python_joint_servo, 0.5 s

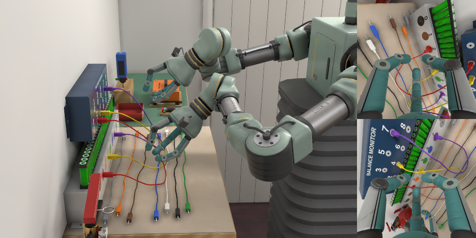R joints 73 4 -61 103 91 -160 -36, 599 1 245, 74 -13 -66, -64 13 -75, 26, tips 0 -22 147, 18 11 147, -18 10 147. L joints 66 33 -71 119 69 -126 -52, 587 169 139, 73 16 -66, 64 17 75, 26, tips 0 21 147, 18 -11 147, -18 -11 147. Torso joints 419. Base. Camera 549 1194 635, -2 -93 -37, -100 2 0
right.servo_j([1.271, 0.067, -1.068, 1.796, 1.594, -2.784, -0.630])
right.gripper.move(0.026)
right.move_thumb(0.000, -0.022, 0.147)
right.move_index(0.018, 0.011, 0.147)
right.move_middle(-0.018, 0.010, 0.147)
left.servo_j([1.144, 0.582, -1.243, 2.079, 1.205, -2.203, -0.915])
left.gripper.move(0.026)
left.move_thumb(0.000, 0.021, 0.147)
left.move_index(0.018, -0.011, 0.147)
left.move_middle(-0.018, -0.011, 0.147)
torso.move(0.419)
base.move(0.000, 0.000, 0.000)

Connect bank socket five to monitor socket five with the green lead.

right.servo_j([1.609, 0.364, -1.629, 2.004, 1.906, -2.514, -0.077])
left.servo_j([1.346, 0.553, -1.490, 2.077, 1.744, -2.611, -0.114])
